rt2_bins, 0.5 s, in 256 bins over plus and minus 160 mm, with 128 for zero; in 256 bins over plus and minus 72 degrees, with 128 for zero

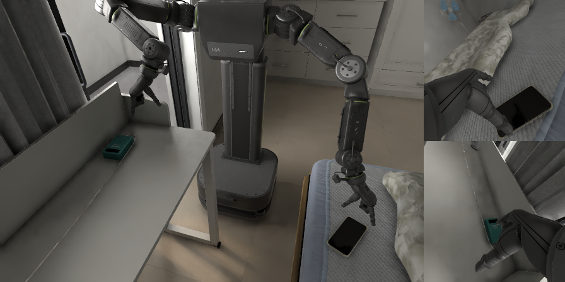R 499 -200 917, 0 12 -99, 74 -67 -8, 61, tips 13 -10 103, 13 89 104, 5 37 62, -8 33 55, -18 33 50. L 477 557 591, 15 -8 -98, -46 -89 0, 67, tips 10 14 102, 18 -94 102, 5 -37 55, -8 -34 50, -18 -32 46. Camera 1217 327 1414, -74 -29 -61, -33 94 -6

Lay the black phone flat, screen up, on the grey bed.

1 128 128 128 128 128 128 63 128 128 128 128 128 128 128 128 128 128 128 128 128 128 128 128 128 128 128 128 128 45 128 128 128 128 128 128 128 128 128 128 128 128 128 128 128
